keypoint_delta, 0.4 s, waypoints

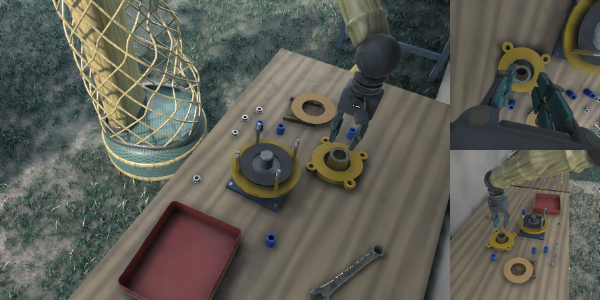R 298 681 610, -5 100 -4, -86 -2 52, 38. Camera 815, 0 77 64, 100 0 0

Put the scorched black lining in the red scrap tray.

R420451462477499485477494484
